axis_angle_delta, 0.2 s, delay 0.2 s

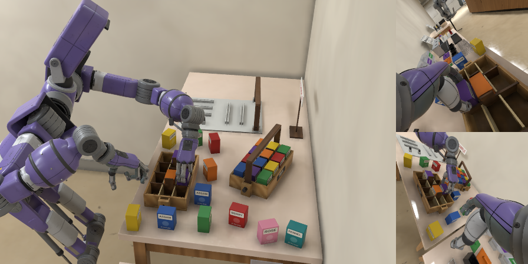R 340 -361 221, 0 0 -100, 92 39 0, 75, tips 15 2 124, 24 91 125, 7 92 125, -10 41 66. L 512 -149 87, -1 0 -100, 20 98 0, 52, tips 15 -13 125, 23 -80 126, 6 -80 125, -10 -43 56. Base. Camera 521 -1425 1064, 3 85 -53, 100 -4 0

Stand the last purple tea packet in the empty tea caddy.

right position: 0.0 0.0 0.0; gripper: 7.5; thumb: 0.0 -0.1 0.0; index: 0.0 0.0 0.0; middle: 0.0 0.0 0.0; ring: 0.0 0.0 0.0
left position: 0.0 0.0 -1.0; gripper: 3.7; thumb: 0.0 -2.0 -0.4; index: 0.0 1.1 -0.2; middle: 0.0 1.0 -0.2; ring: 0.0 0.0 0.0
base: 0.0 0.0 0.0
